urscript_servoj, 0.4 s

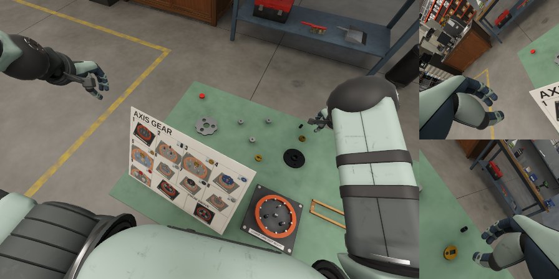R joints 104 -9 -39 81 -29 14 23, 613 -315 99, 0 0 -100, 99 -14 0, 25, tips 13 20 105, 20 57 106, 5 58 105, -9 34 56. L joints 167 79 42 125 83 3 -39, 419 382 337, 0 0 -100, -99 -17 0, 18, tips 12 -23 105, 20 -54 105, 5 -54 105, -8 -34 55. Torso joints 799. Base. Head 12 60. Camera 120 16 716, 49 10 -87, 21 -98 0
servoj([1.8213, -0.1639, -0.6797, 1.4151, -0.5016, 0.2383, 0.4062]) # right
rq_move(177) # right
set_thumb([0.013, 0.020, 0.105]) # right
set_index([0.020, 0.057, 0.106]) # right
set_middle([0.005, 0.058, 0.105]) # right
set_ring([-0.009, 0.034, 0.056]) # right
servoj([2.9145, 1.3792, 0.7310, 2.1803, 1.4497, 0.0594, -0.6831]) # left
rq_move(198) # left
set_thumb([0.012, -0.023, 0.105]) # left
set_index([0.020, -0.054, 0.105]) # left
set_middle([0.005, -0.054, 0.105]) # left
set_ring([-0.008, -0.034, 0.055]) # left
set_torso([0.799])
set_base([0.000, 0.000, 0.0000])
set_head([0.2086, 1.0477])

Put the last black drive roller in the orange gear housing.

servoj([1.6585, -0.1044, -0.6506, 1.0534, -0.4196, 0.0875, 0.5157]) # right
rq_move(196) # right
set_thumb([0.013, 0.022, 0.104]) # right
set_index([0.020, 0.057, 0.105]) # right
set_middle([0.005, 0.057, 0.105]) # right
set_ring([-0.008, 0.034, 0.056]) # right
servoj([2.9157, 1.3825, 0.7310, 2.1830, 1.4519, 0.0607, -0.6829]) # left
rq_move(197) # left
set_index([0.020, -0.055, 0.105]) # left
set_base([0.000, 0.000, 0.0004])
set_head([0.2069, 1.0476])
